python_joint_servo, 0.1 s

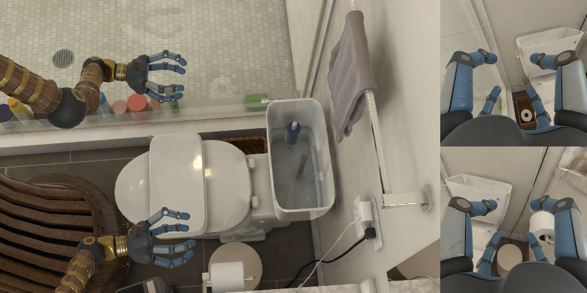R joints 56 38 -145 79 -68 -68 -105, 604 -118 338, 98 13 -17, 0 -82 -57, 100, tips 0 -59 179, 60 0 179, 0 60 179, -60 0 179. L joints -23 39 137 73 38 -93 -8, 603 415 338, 98 -13 -17, 0 -82 57, 100, tips 0 60 179, 59 0 179, 0 -59 179, -59 0 179. Torso joints 525. Camera 759 -475 1985, -2 36 -93, 100 -6 -5
right.servo_j([0.974, 0.665, -2.528, 1.383, -1.190, -1.185, -1.836])
right.gripper.move(0.100)
right.move_thumb(0.000, -0.059, 0.179)
right.move_index(0.060, 0.000, 0.179)
right.move_middle(0.000, 0.060, 0.179)
right.move_ring(-0.060, 0.000, 0.179)
left.servo_j([-0.396, 0.689, 2.395, 1.277, 0.665, -1.627, -0.145])
left.gripper.move(0.100)
left.move_thumb(0.000, 0.060, 0.179)
left.move_index(0.059, 0.000, 0.179)
left.move_middle(0.000, -0.059, 0.179)
left.move_ring(-0.059, 0.000, 0.179)
torso.move(0.525)

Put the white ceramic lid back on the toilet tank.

right.servo_j([0.979, 0.671, -2.529, 1.400, -1.186, -1.186, -1.847])
left.servo_j([-0.400, 0.697, 2.398, 1.294, 0.662, -1.634, -0.138])
left.gripper.move(0.099)
left.move_ring(-0.060, 0.000, 0.179)
torso.move(0.508)
